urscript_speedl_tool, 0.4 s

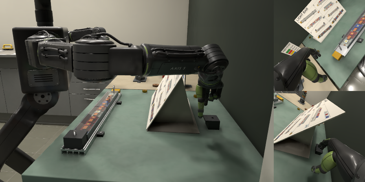R 216 258 695, 2 99 15, 35 -14 93, 72, tips 15 3 124, 24 90 126, 6 90 125, -10 40 66, -21 39 59. L -137 223 1287, 0 100 0, -89 0 46, 71, tips 14 -4 124, 24 -90 125, 6 -90 126, -10 -40 66, -21 -39 59. Base. Camera 368, 0 28 96, 100 0 0

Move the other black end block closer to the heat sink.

speedl(in_tool([-0.076, 0.171, 0.084, -0.01, 0.01, -0.46]), a=5) # right
rq_move(64) # right
set_thumb([0.000, 0.000, 0.000]) # right
set_index([0.000, 0.000, 0.000]) # right
set_middle([0.000, 0.000, 0.000]) # right
set_ring([0.000, 0.000, 0.000]) # right
set_little([0.000, 0.000, 0.000]) # right
speedl(in_tool([-0.001, -0.001, 0.001, 0.00, 0.00, 0.00]), a=5) # left
rq_move(67) # left
set_thumb([0.000, 0.000, 0.000]) # left
set_index([0.000, 0.000, 0.000]) # left
set_middle([0.000, 0.000, 0.000]) # left
set_ring([0.000, 0.000, 0.000]) # left
set_little([0.000, 0.000, 0.000]) # left
set_base([0.000, 0.000, 0.000])
